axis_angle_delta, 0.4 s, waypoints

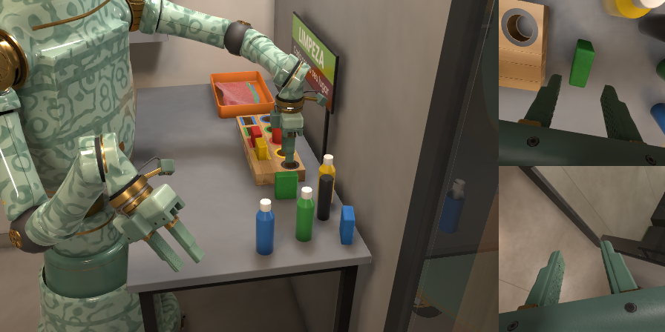R 511 -333 214, 64 0 -77, 77 -1 64, 41. L 529 186 139, 0 -1 -100, 46 -89 1, 45. Base. Camera 824 -864 763, -30 80 -52, 94 35 0

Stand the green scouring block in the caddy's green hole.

right position: 0.0 0.0 0.0
left position: 0.1 0.0 -7.4; rotation: 0.03 -1.00 0.07 0.1
base: 0.0 0.0 0.0
